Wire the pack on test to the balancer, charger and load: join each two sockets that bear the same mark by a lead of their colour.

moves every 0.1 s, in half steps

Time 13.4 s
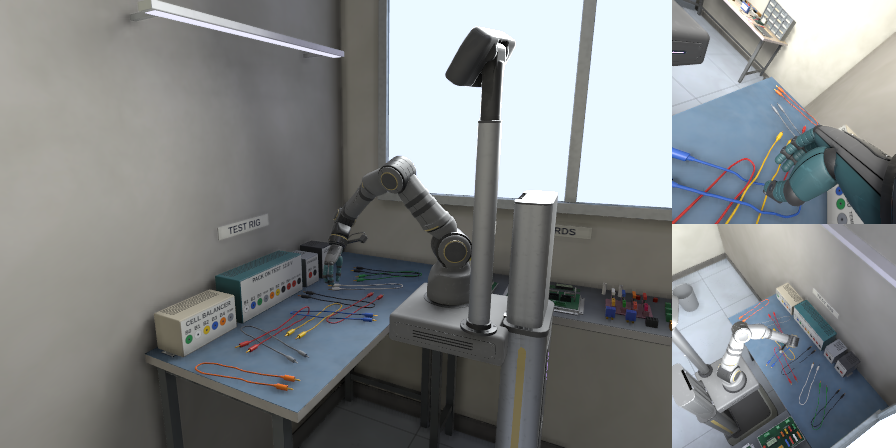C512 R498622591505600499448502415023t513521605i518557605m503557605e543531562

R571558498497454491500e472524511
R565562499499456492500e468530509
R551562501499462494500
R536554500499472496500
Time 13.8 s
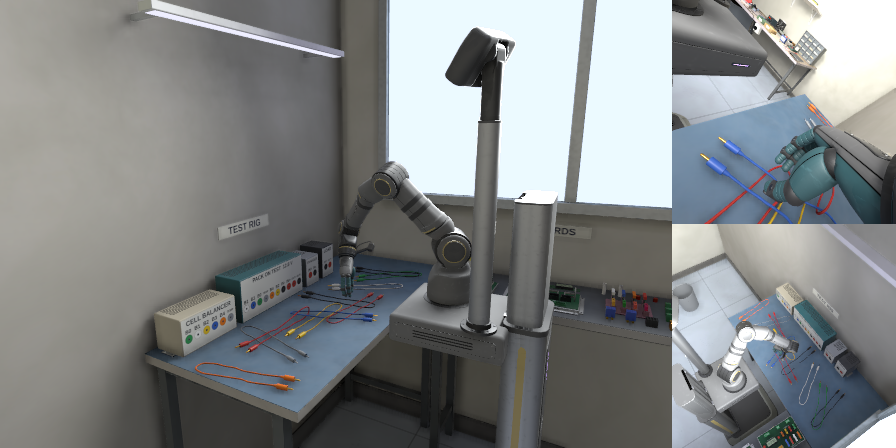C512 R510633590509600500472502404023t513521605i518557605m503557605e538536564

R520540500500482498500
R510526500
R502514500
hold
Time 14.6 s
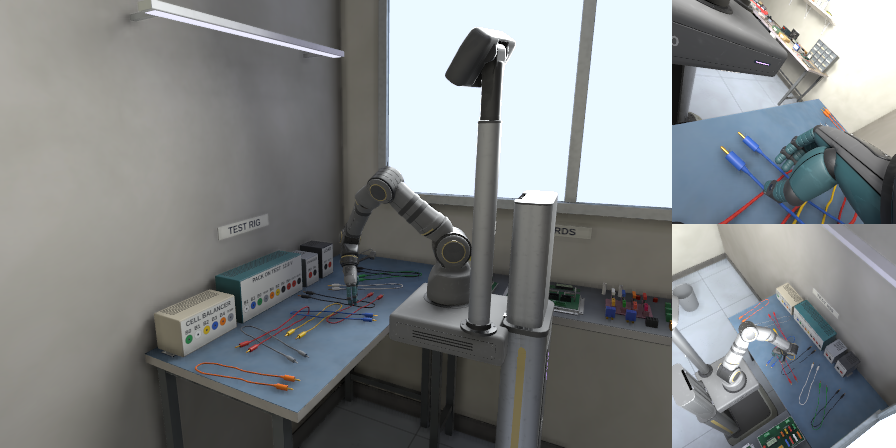C512 R513640590510599501480503402023t513521605i518557605m503557605e535539565

R544536490498504498500
R547542488498506498500
R538544491
R523540496e484518507
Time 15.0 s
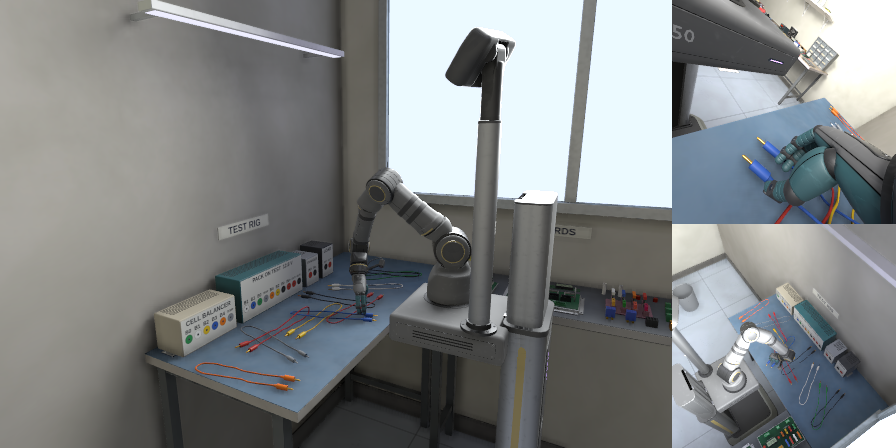C512 R521647588511599500477502403023t513521605i518557605m503557605e534540567

R511536498e483520505
R504530501e485518505
R502518500e491512505
Re493508503
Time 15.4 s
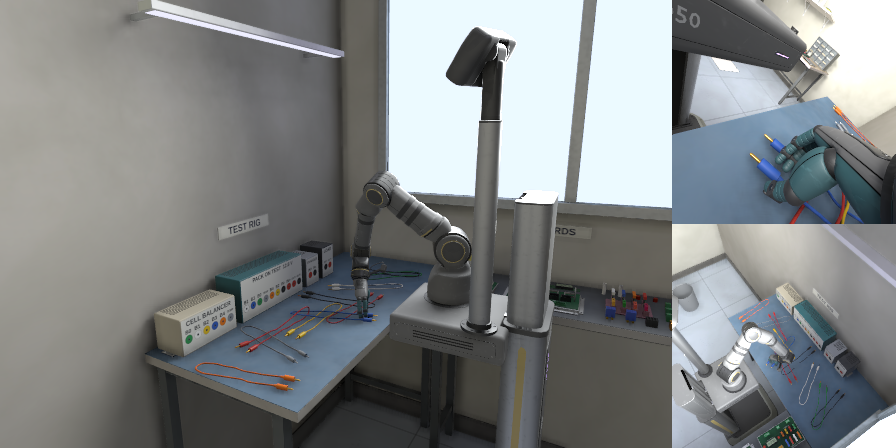C512 R521650588511599499477502403022t513521605i518557605m503556604e532543568

Rm500502502
hold
Rm500503502
Rt500503500i500498500m500500502
Rt500506500i500495500m500498502
Rm500497501
Rt500507500i500495500
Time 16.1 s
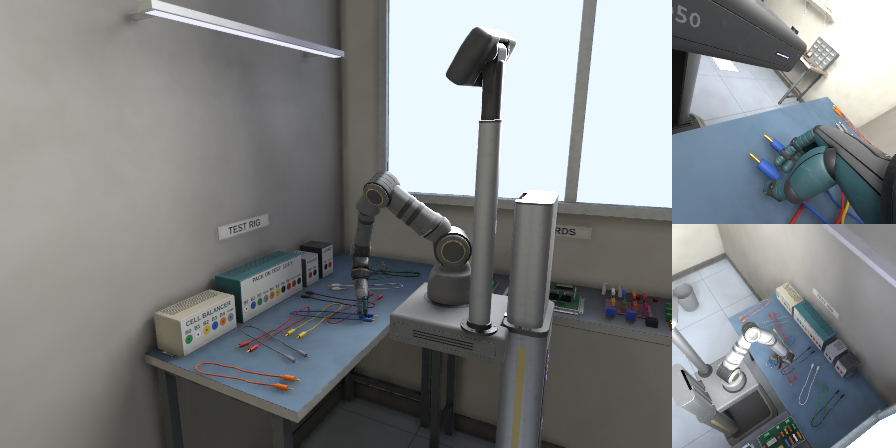C512 R521650588510599499477502403020t513522605i518553605m503555604e532542568

Rt500508499i500495500m500496501
R502514502t500509499i500495500
Rt500510499i500495500
Ri500494500m500496501
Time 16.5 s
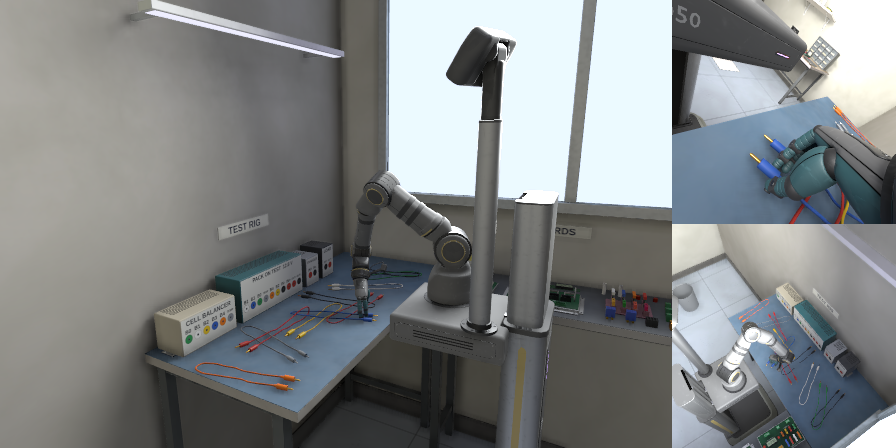C512 R521650588510599500477502403014t512524606i518548606m503554605e532542567

Rt500510499i500494500
Rt500505498i500499499m500496500
Ri500500499m500495500
hold
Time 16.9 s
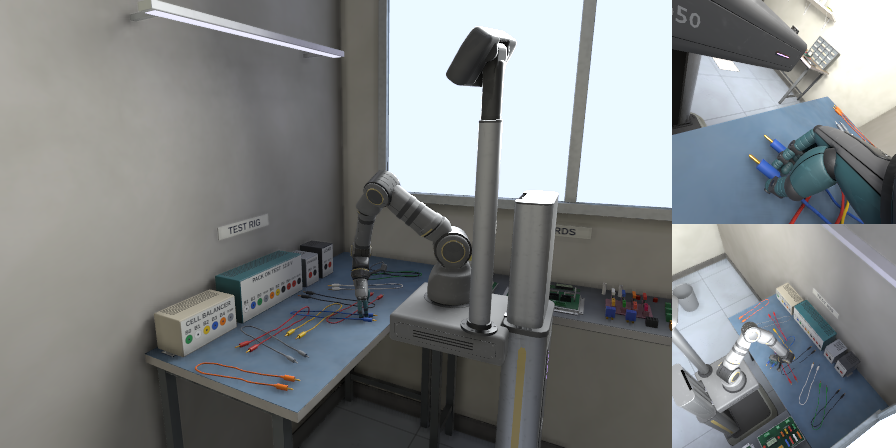C512 R521650587510599500477502403014t512524606i518547606m503552605e532542567

hold
Rt500505499
Rt500504499
hold
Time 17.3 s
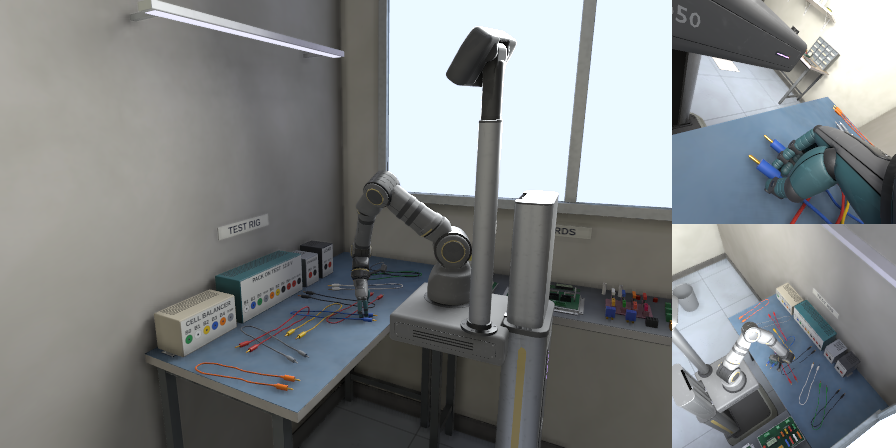C512 R521650587510599500477502403013t512524605i518548606m503551604e532542567

Rm500497501
Rm500497501
Rm500497501
hold
Rm500496501
hold
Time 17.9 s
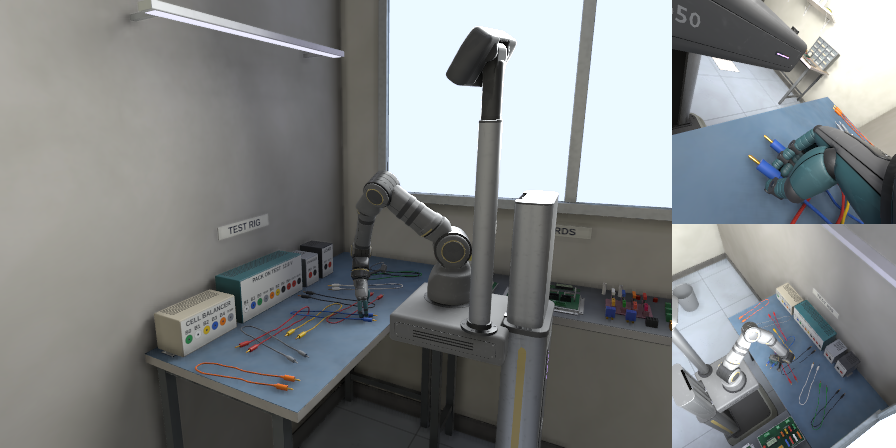C512 R521650587510599500477502403012t512524605i518547606m503550604e532542567

Ri500499500m500501501
Rt501512497i499494498m500499500
Rt502519494i499489496m500497499
Rt503523492i499486494m500495498
